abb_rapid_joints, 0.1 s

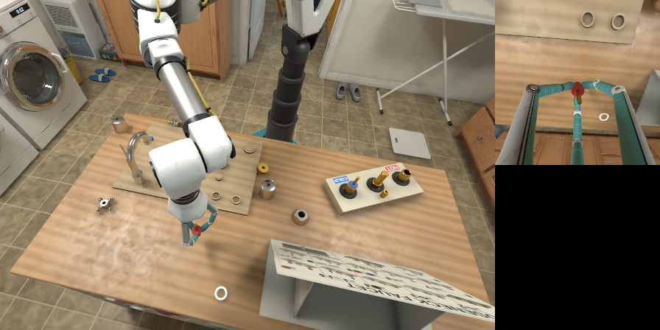R joints 78 82 -94 78 91 -74 -23, 442 -710 65, 0 0 -100, 95 32 0, 14, tips 0 -13 199, 11 7 200, -13 7 199. Torso joints 428. Base. Camera 699 -757 698, -47 36 -81, 56 83 5
MoveAbsJ [78.1,82.2,-93.5,78.3,91.1,-73.9,-22.9], vmax, fine, tool0;
g_MoveTo 14.4;
Set_thumb [0.0,-12.9,198.9];
Set_index [11.4,6.9,199.7];
Set_middle [-12.7,7.2,199.2];
Set_torso [428.2];
Set_base [0.0,0.0,0.0];

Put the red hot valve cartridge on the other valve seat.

MoveAbsJ [79.1,82.6,-91.8,89.4,88.2,-76.8,-11.9], vmax, fine, tool0;
g_MoveTo 0.6;
Set_thumb [0.0,-2.4,195.6];
Set_index [-3.9,-2.9,193.6];
Set_middle [2.4,-0.9,193.2];
